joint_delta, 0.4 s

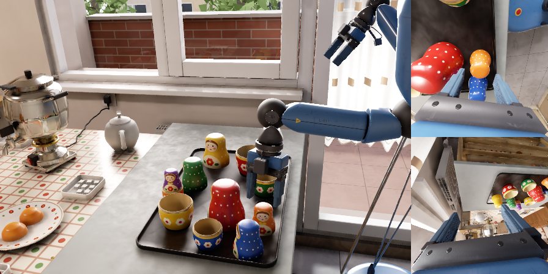R joints 23 -9 141 35 -109 -44, 408 -223 329, 47 39 -79, -64 77 0, 94. L joints 28 -13 110 -9 -93 65, 318 385 105, -1 17 -98, -100 -7 0, 66. Torso joints 791. Base. Camera -122 1113 676, 59 -69 -42, -77 -63 -5

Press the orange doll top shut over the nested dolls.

R499500500499500501500 L500502460500538505500 B500500500
